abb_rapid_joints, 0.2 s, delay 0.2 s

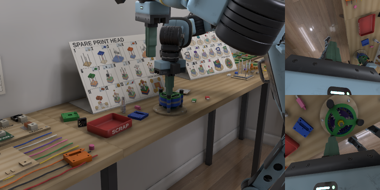R joints 97 12 -91 98 -103 88 -48, 416 13 93, 1 1 -100, -72 -69 -1, 0. L joints 108 70 -66 115 -80 111 -99, 401 367 301, 1 0 -100, 56 -83 0, 0. Torso joints 466. Base. Camera 219 1102 429, 26 -92 -30, -96 -27 0
T_ROB_R: MoveAbsJ [96.7,12.2,-90.6,98.2,-102.6,88.0,-47.7], vmax, fine, tool0;
T_ROB_R: g_MoveTo 0.0;
T_ROB_L: MoveAbsJ [108.1,69.7,-66.5,114.6,-80.4,110.6,-99.1], vmax, fine, tool0;
T_ROB_L: g_MoveTo 0.0;
Set_torso [465.8];
Set_base [0.0,0.0,0.0];

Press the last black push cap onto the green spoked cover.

T_ROB_R: MoveAbsJ [95.2,11.8,-91.9,96.6,-104.1,86.6,-48.4], vmax, fine, tool0;
T_ROB_L: MoveAbsJ [108.3,69.5,-66.4,114.0,-80.6,110.7,-99.4], vmax, fine, tool0;
Set_torso [464.6];
Set_base [0.0,-0.2,0.0];
